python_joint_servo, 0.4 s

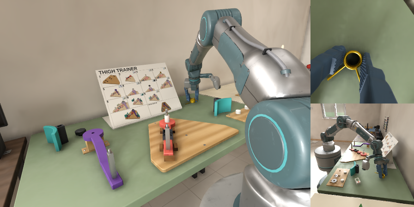R joints 15 55 62 -11 43 -152, 790 -245 21, 30 -22 -93, -60 -80 0, 34. Torso joints 20. Base. Camera -110 261 321, 93 -24 -29, -27 -96 -7
arm.servo_j([0.270, 0.958, 1.077, -0.200, 0.750, -2.649])
arm.gripper.move(0.034)
torso.move(0.020)
base.move(0.000, 0.000, 0.000)

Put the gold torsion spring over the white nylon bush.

arm.servo_j([0.269, 0.950, 1.074, -0.200, 0.762, -2.640])
arm.gripper.move(0.024)
